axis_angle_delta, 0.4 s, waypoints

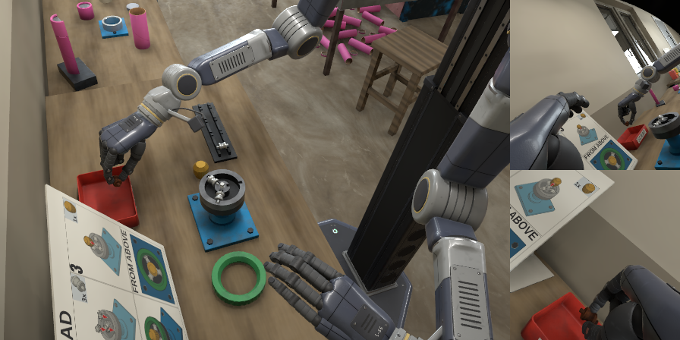R 626 -98 101, 37 19 -91, 84 36 41, 3, tips 14 34 124, 16 60 125, 6 45 63, -10 43 56, -22 42 51. L 388 281 206, 32 -69 -66, -44 51 -74, 96, tips 15 26 114, 21 -121 115, 4 -121 116, -13 -121 112, -29 -118 92. Base. Camera 578 496 761, -26 -61 -75, -94 33 6

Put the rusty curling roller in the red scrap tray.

right position: 3.2 -1.1 -2.3; rotation: -0.20 0.27 -0.94 13.5; gripper: 0.0; thumb: 0.1 1.3 -0.4; index: 0.2 -1.4 -0.5; middle: 0.0 0.0 0.0; ring: 0.0 0.0 0.0; little: 0.1 0.0 0.0
left position: 0.0 0.1 0.0; rotation: -0.98 0.02 -0.18 0.1; thumb: 0.0 0.1 -0.1; index: 0.0 0.0 0.0; middle: 0.0 0.0 0.0; ring: 0.0 0.0 0.0; little: 0.0 0.0 0.0
base: 0.0 0.0 0.0
